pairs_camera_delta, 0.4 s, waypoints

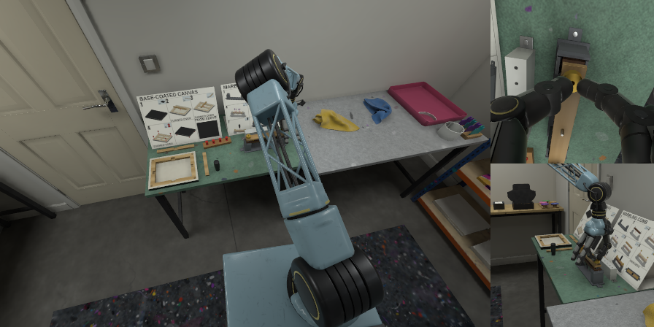R 214 -203 1188, 0 61 79, 33 75 -57, 3, tips 0 -11 175, 30 106 172, 0 15 178, -30 101 174. Camera 955, 0 -60 -80

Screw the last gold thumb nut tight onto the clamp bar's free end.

position x=+0 y=+2 z=+2 rotation rx=+0.0 ry=+5.5 rz=+7.1 grip=-3 thumb thumb_x=+0 thumb_y=+5 thumb_z=-2 index index_x=+0 index_y=+2 index_z=-1 middle middle_x=+0 middle_y=-8 middle_z=-4 ring ring_x=+0 ring_y=+0 ring_z=+0
